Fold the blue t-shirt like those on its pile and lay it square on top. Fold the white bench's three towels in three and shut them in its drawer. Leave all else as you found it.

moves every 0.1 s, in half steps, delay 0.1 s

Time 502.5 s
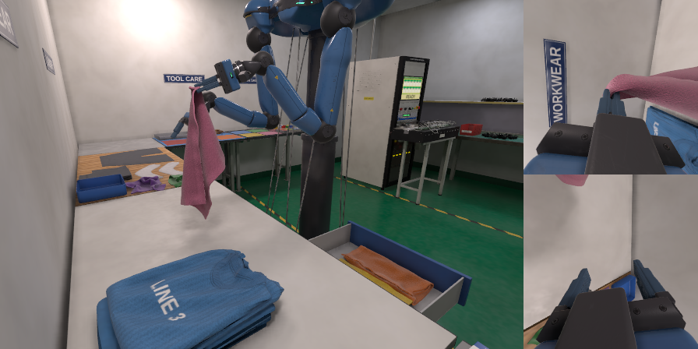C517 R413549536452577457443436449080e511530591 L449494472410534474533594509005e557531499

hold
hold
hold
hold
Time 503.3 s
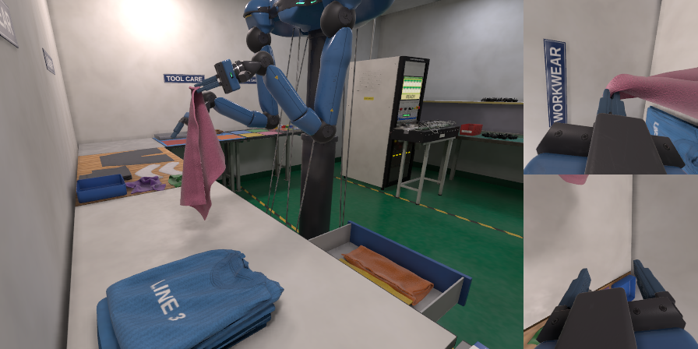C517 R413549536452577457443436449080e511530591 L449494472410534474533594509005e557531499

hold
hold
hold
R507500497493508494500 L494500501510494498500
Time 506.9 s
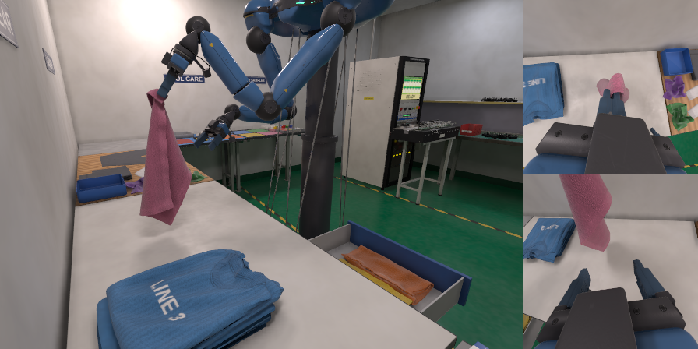C517 R438552527451557434420500559080e534520609 L421499472446583487470495595004e507509490

L500498500502498499500
hold
L500500500
hold
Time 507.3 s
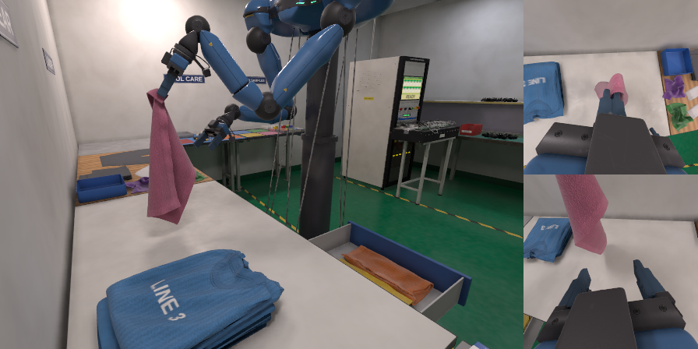C517 R438552527451557434419500559080e534520609 L421499472446583487470495595004e506508490

hold
hold
hold
hold
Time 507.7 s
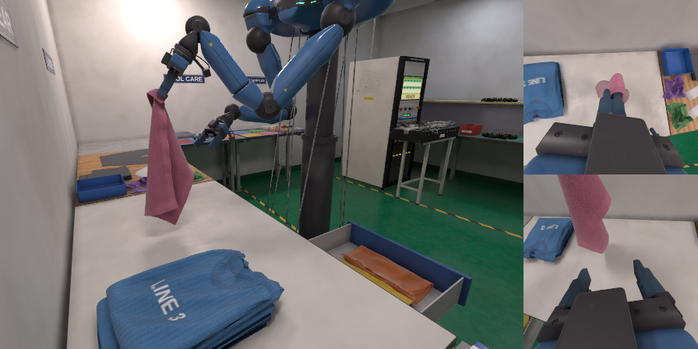C517 R438552527451557434419500559080e534520609 L421499472446583487470495595004e506509490

hold
hold
hold
hold
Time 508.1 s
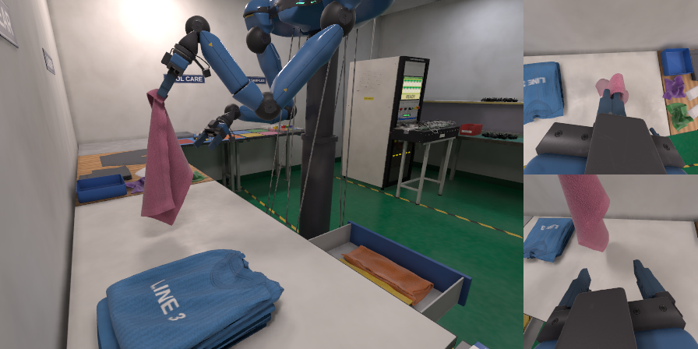C517 R438552527451557434419500559080e534520609 L421499472446583487470495595004e506509490

hold
hold
hold
hold
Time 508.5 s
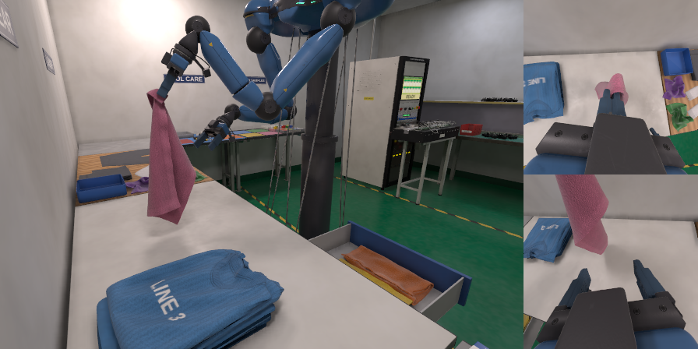C517 R438552527451557434419500559080e534520609 L421499472446583487470495595004e506509490

hold
hold
hold
hold
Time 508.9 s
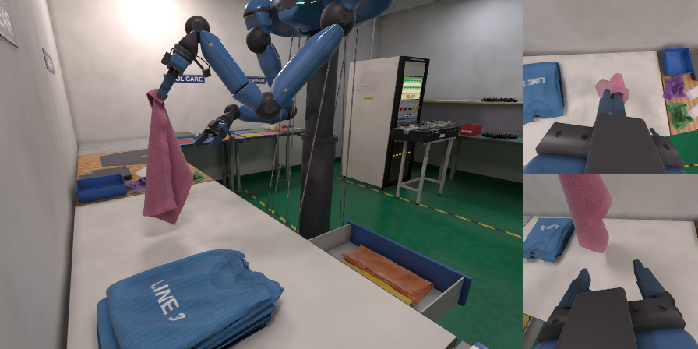C517 R438552527451557434419500559080e534520609 L421499472446583487470495595004e506509490

hold
hold
hold
hold
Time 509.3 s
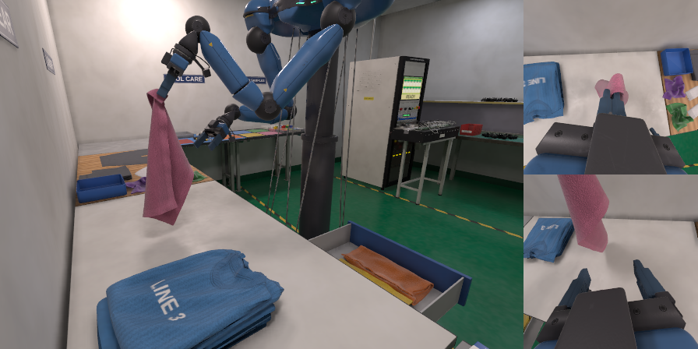C517 R438552527451557434419500559080e534520609 L421499472446583487470495595004e506509490

hold
hold
hold
hold
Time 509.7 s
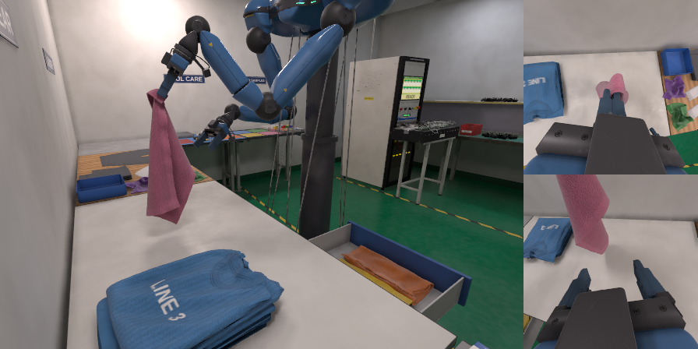C517 R438552527451557434419500559080e534520609 L421499472446583487470495595004e506509490

hold
hold
hold
hold
